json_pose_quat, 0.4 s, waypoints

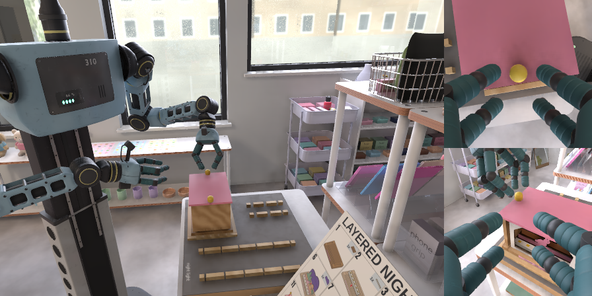R 266 113 224, 29 91 -31, 95 -30 1, 27, tips 18 -21 131, 19 21 131, -19 22 131, -19 -22 131. L 311 298 175, 29 -41 -86, -86 -51 -5, 31, tips 18 24 131, 19 -23 131, -19 -23 131, -19 23 131. Base. Camera 884 -422 637, -53 75 -39, 82 57 -2
{"right": {"position": [0.266, 0.113, 0.224], "rotation": [0.346, -0.651, -0.479, -0.476], "gripper": 0.027, "thumb": [0.018, -0.021, 0.131], "index": [0.019, 0.021, 0.131], "middle": [-0.019, 0.022, 0.131], "ring": [-0.019, -0.022, 0.131]}, "left": {"position": [0.311, 0.298, 0.175], "rotation": [0.110, 0.834, -0.485, 0.238], "gripper": 0.031, "thumb": [0.018, 0.024, 0.131], "index": [0.019, -0.023, 0.131], "middle": [-0.019, -0.023, 0.131], "ring": [-0.019, 0.023, 0.131]}, "base": [0.000, 0.000, 0.000]}

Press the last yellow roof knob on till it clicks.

{"right": {"rotation": [0.347, -0.651, -0.479, -0.476], "gripper": 0.026, "index": [0.019, 0.022, 0.131], "ring": [-0.019, -0.023, 0.131]}, "left": {"position": [0.311, 0.298, 0.182], "rotation": [0.101, 0.838, -0.488, 0.222], "thumb": [0.018, 0.023, 0.131], "middle": [-0.019, -0.022, 0.131]}}
